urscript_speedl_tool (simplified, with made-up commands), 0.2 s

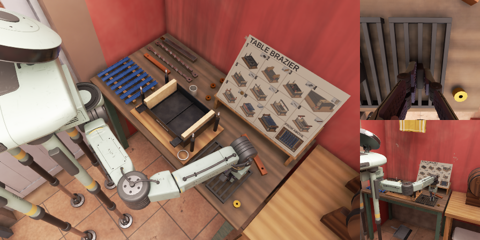R 206 985 356, 0 100 0, 68 0 -73, 12. Base. Camera 1022, 0 84 54, 100 0 0

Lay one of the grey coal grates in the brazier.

speedl(in_tool([-0.002, -0.003, -0.079, 0.00, 0.00, 0.00]), a=5)
rq_move(255)
set_base([0.000, 0.000, 0.00])
